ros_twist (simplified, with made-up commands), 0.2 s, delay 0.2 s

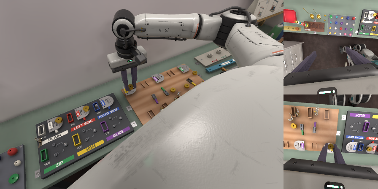R 447 -275 70, 0 0 -100, 29 96 0, 24. L 357 421 304, 0 0 -100, 0 -100 0, 128. Base. Head -42 52. Camera 126 -50 510, 46 -41 -79, -67 -74 0

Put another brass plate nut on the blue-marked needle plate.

right_twist: {linear: {x: 0.059, y: 0.151, z: -0.005}, angular: {x: -0.03, y: -0.01, z: 1.75}}
right_gripper: {position: 0.019}
left_twist: {linear: {x: 0.000, y: 0.000, z: 0.000}, angular: {x: 0.00, y: 0.00, z: 0.00}}
left_gripper: {position: 0.128}
cmd_vel: {linear: {x: 0.000, y: 0.000}, angular: {z: 0.00}}
head: {pan: 0.00, tilt: 0.00}
